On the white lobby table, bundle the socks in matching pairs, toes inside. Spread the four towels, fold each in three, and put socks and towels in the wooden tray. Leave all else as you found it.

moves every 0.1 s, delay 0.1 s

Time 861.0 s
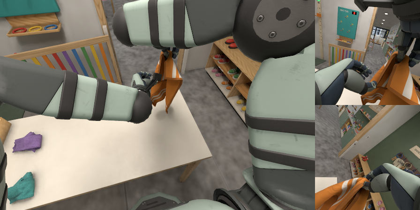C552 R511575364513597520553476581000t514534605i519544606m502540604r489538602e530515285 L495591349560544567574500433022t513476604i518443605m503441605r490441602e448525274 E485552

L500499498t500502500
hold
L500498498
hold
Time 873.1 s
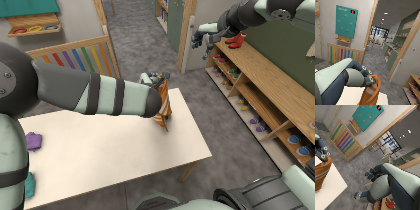C552 R537569361494599512459486590048t513509604i518570605m504570605r490571602e592522276 L500595355560544567574500433000t513467606i518457606m502457606r489462602e452529278 E485552

hold
hold
hold
hold
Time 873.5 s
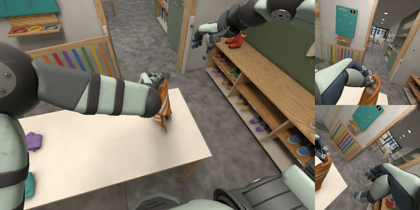C552 R537569361494599512459486590048t513509604i518570605m504570605r490571602e592522276 L500595355560544567574500433000t513467606i518457606m502457606r489462602e452529278 E485552

hold
hold
hold
hold
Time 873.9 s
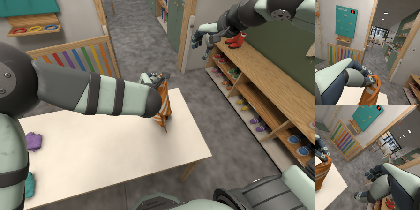C552 R537569361494599512459486590048t513509604i518570605m504570605r490571602e592522276 L500595355560544567574500433000t513467606i518457606m502457606r489462602e452529278 E485552

hold
hold
hold
hold
hold
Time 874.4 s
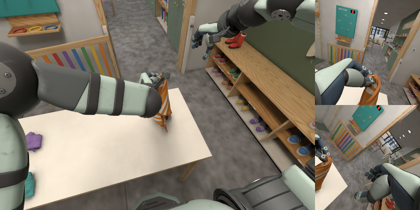C552 R537569361494599512459486590048t513509604i518570605m504570605r490571602e592522276 L500595355560544567574500433000t513467606i518457606m502457606r489462602e452529278 E485552

hold
hold
R500503498501498500500t500501500i500499500m500499500r500499500 L496496497498503506500
R501507497501496500500t500504500i500496500m500496500r500496500e508509504 L493493496496506512500
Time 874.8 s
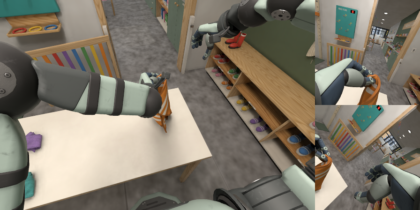C552 R537569361494599513459486590048t513509604i518570605m504570605r490571602e592523276 L500595355560545566574500433000t513467606i518457606m502457606r489462602e452528277 E485552

R502509496500496500500t500505500i500497500m500499500r500495500e510512506 L491491495496507515500
R501508496500496500500t500514499i500492500m500496500e510512506 L491492494496508515500
R501508497500495500500t500502500i500498500m500498500e509512506 L492492495495508515500
R501509497501495500500t500506500i500496500m500496500e509512505 L492492496495508515500
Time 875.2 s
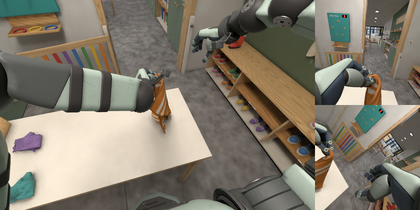C552 R538573360493599513454486588039t513514604i518566605m504567605r490566602e596527278 L497593353556559558567510426000t513467606i518457606m502458606r489462602e449524274 E485552

R501509496501495500500t500495500i500502500m500499500e509512504 L492492496496507514500
R501508496500495500500t500496500e508512505 L492492495496507514500
R501508497500495500500m500501500e507513505 L492492495495508515500
R501508497500496500500e507513504 L492492495495508515500
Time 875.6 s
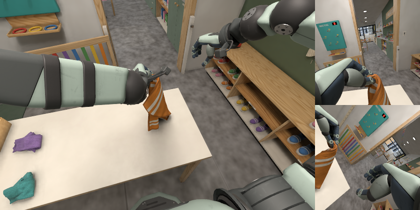C552 R538577359492599513447485584036t513515604i518564605m504565605r490566602e600532279 L494590352547574548555518418000t512467606i518457606m502458606r489462602e446520269 E485552

R501509497500496500500e507513504 L492492495496507515500
R501508497501495500500e507512504 L492492495496507515500
R502508496501495500500e507512503 L493492496495508515500
R501508496500495500500e506512504 L493492496495508514500
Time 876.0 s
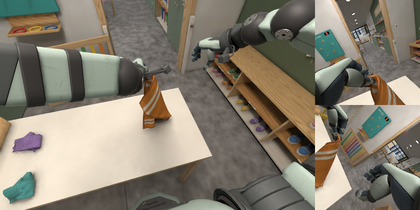C552 R539581358491599512442485580039t513513604i518565605m504565605r490566602e603537281 L491587350534586538541523411000t512467606i518457606m502458606r489462602e446516265 E485552

R501508496500495500500e505512504 L492493495495507514500
R501509497500495500500e505511503 L492492495496507515500
R501508497500496500500e505511503 L493493495496508515500
R501508496500496500500e505511503 L493493495496508515500
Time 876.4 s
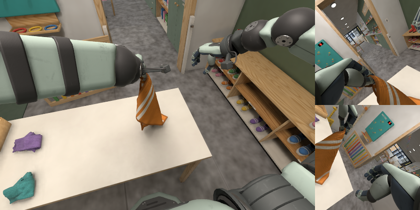C552 R540585357490599512436485575039t513513604i518565605m504565605r490566602e606542281 L487585348519594528525523406000t512467606i518457606m502458606r489462602e447514261 E485552

R501509496501495500500e505512502 L492493495495507515500
R501509497501495500500e504511502 L493493495496508514500
R500510496500495501500 L492493493498511508500
R498511494500494501500 L491491491500515503500
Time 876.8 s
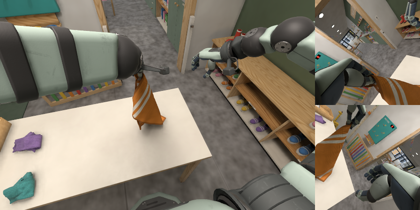C552 R541589357489599512431484571039t513513604i518565605m504565605r490566602e608547282 L484582347501598521509521403000t512467606i518457606m502458606r489462602e450512258 E485552

R496512493500493500500 L489491490501516500500
R495512493500493500500 L489490490502517499500
R497512494500493500500 L490491490501517499500
R498513494501493500500 L492491490501517499500
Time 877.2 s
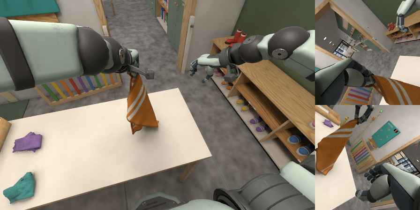C552 R540595355487599510425484564039t513513604i518565605m504565605r490566602e609550282 L480579343503597522486522403000t512467606i518457606m502458606r489462602e438510254 E485552

R498513494501493500500 L492491490501517499500
R498513494500494500500 L491491490501517499500
R498512494500494500500 L490491491501517499500
R497512493500493501500 L490491491501517499500
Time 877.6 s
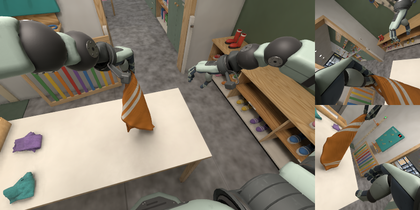C552 R539601352486599509418483555039t513513604i518565605m504565605r490566602e610554283 L476575339511597522460524412000t512467606i518457606m502458606r489462602e422512250 E485552

R497512493500493501500 L490491491501517500500
R497513494500493500500 L491491490501517500500e476511498
R498513494501493500500 L491491490501517499500
R497512494501494500500 L491491491501517499500
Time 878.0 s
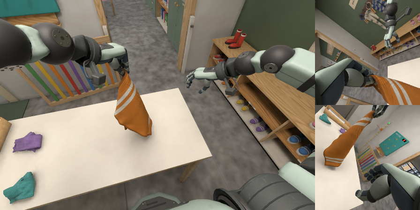C552 R538606350485599508414483548039t513513604i518565605m504565605r490566602e611556283 L473572337516597521442526423000t512466606i518457606m502458606r489462602e414514248 E485552

R496513494500494500500 L493493491501517499500
R495513494500493500500 L496496491501517499500
R494512494500493500500 L496497491500517499500
R494512494500493500500 L496497492500518499500
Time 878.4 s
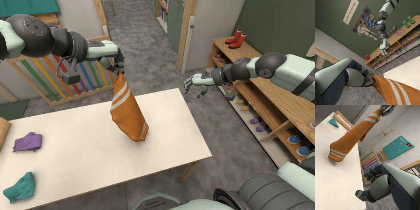C552 R537612348484598507410482539039t513513604i518565605m504565605r490566602e611557284 L471569333522596518425528440000t512466606i518457606m502458606r489462602e408518248 E485552

R494513494500493500500 L496497492500518498500
R494513494500493500500 L497497491500518498500
R494512494500494500500 L497497491501517499500
R494512494500494500500 L497497492501517499500
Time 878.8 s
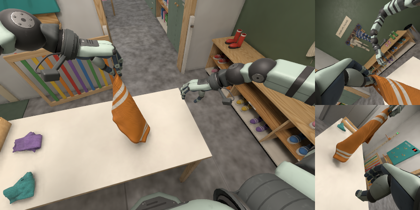C552 R534618346483598505406483530039t513513604i518565605m504565605r490566602e609557286 L470568330528595511413530461000t512466606i518457606m502458606r489462602e404523251 E485552

R494512494500493500500 L497496492500518499500
R494513494500493500500 L497496492500518498500
R493512494500494500500 L497497492500517498500
R493512494500494500500 L497497492500517499500
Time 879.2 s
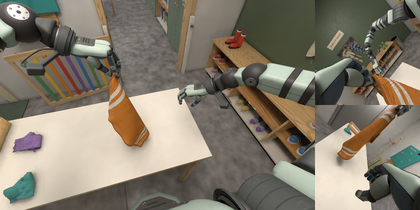C552 R532623344483598503404483520039t513513604i518565605m504565605r490566602e607557289 L469567327532595504406532485000t512466605i518457606m502458606r489462602e403527256 E485552

R494513493500493500500 L497497491500518499500
R495512494500493500500 L498497491500517499500
R497507496 L498498494500510499500
hold
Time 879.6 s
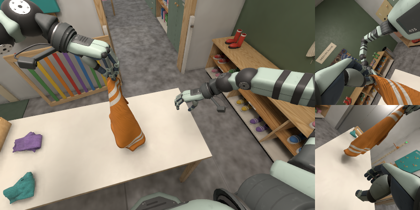C552 R530629342483598502402483511039t513513604i518565605m504565605r490566602e605557293 L468566324533594496406534509000t512466605i518457606m502458606r489462602e403531261 E485552

L499499498501501500500
hold
L500499498500500500500
hold
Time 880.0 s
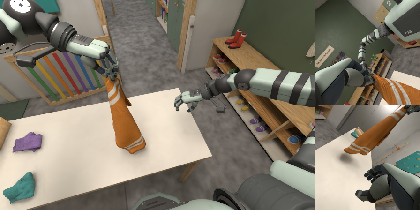C552 R529630342483598501402483510039t513513604i518565605m504565605r490566602e605557293 L468566323533594496407534513000t512466605i518457606m502458606r489462602e403532262 E485552

hold
hold
R499499498 L499500498
R498499498
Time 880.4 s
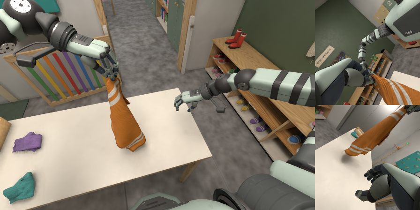C552 R529630342483598501402483510039t513513604i518565605m504565605r490566602e605557293 L468566323534594495407534512000t512466605i518457606m502458606r489462602e403532262 E485552

L499500499
hold
hold
hold
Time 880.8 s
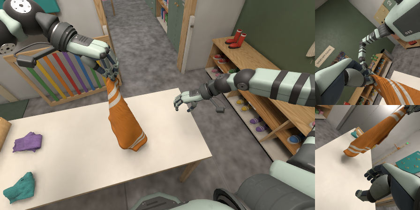C552 R529630342483598501402483510039t513513604i518565605m504565605r490566602e604557293 L468566323534594495407534512000t512466605i518457606m502458606r489462602e403532262 E485552

hold
hold
hold
hold
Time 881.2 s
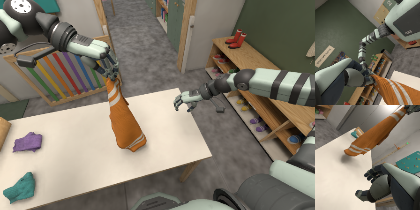C552 R529630342483598501402483510039t513513604i518565605m504565605r490566602e604557293 L468566323534594495407534512000t512466605i518457606m502458606r489462602e403532262 E485552

hold
hold
hold
hold
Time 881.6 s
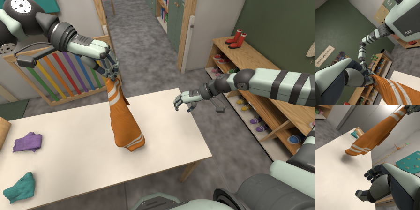C552 R529630342483598501402483510039t513513604i518565605m504565605r490566602e604557293 L468566323534594495407534512000t512466605i518457606m502458606r489462602e403532262 E485552

hold
hold
hold
hold
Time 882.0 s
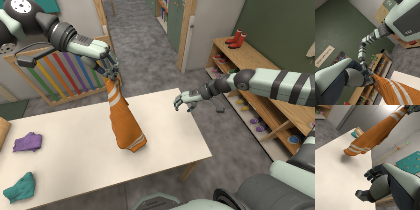C552 R529630342483598501402483510039t513513604i518565605m504565605r490566602e604557293 L468566323534594495407534512000t512466605i518457606m502458606r489462602e403532262 E485552

hold
hold
hold
hold
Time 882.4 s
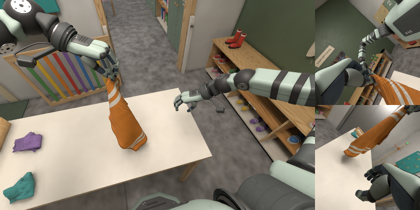C552 R529630342483598501402483510039t513513604i518565605m504565605r490566602e604557293 L468566323534594495407534512000t512466605i518457606m502458606r489462602e403532262 E485552

hold
hold
hold
hold
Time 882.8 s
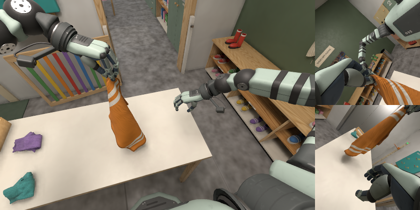C552 R529630342483598501402483510039t513513604i518565605m504565605r490566602e604557293 L468566323534594495407534512000t512466605i518457606m502458606r489462602e403532262 E485552

hold
hold
hold
hold
